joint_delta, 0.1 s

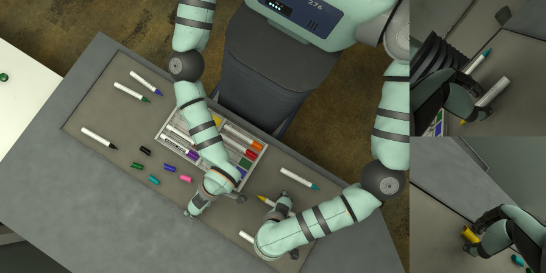R joints 64 0 -59 49 41 -86 104, 573 49 846, 0 0 -100, 97 -26 0, 28, tips 13 19 104, 18 60 105, 3 59 105. L joints 62 39 -69 60 143 -129 -98, 449 248 847, -1 0 -100, 100 7 -1, 28, tips 13 -19 104, 18 -59 105, 4 -60 106. Torso joints 305. Base. Camera 560 63 1893, -16 -10 -98, -54 84 0

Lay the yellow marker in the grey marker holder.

R498495495485491518497501t500499500i500500499m500500500 L493495503493486506490500t500500500i500500500m500500500 B500500500
